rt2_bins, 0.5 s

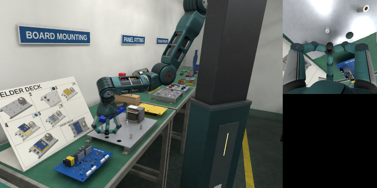R 154 384 852, 0 0 -100, -93 38 0, 23, tips 0 -21 136, 17 10 136, -17 10 135. Base. Camera -623 646 1270, 84 -47 -27, -47 -88 6

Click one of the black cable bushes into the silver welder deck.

0 126 128 117 128 128 128 240 128 135 123 120 123 119 135 123 119 128 128 128
